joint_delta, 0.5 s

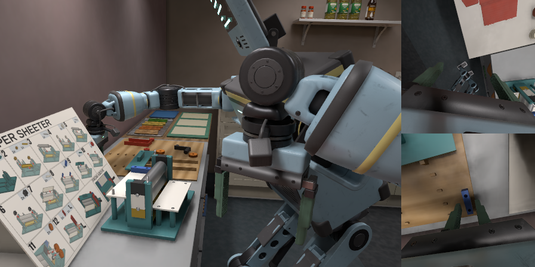R joints 115 40 -92 64 -91 84 -138, 634 -344 46, 0 0 -100, 30 95 0, 32. L joints 148 89 -91 127 -72 112 -93, 329 418 240, 0 0 -100, 70 -71 -1, 110. Torso joints 377. Base. Camera 506 747 471, -24 -93 -27, -97 24 3

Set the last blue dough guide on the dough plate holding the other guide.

R481494498485494479492500 B500500500
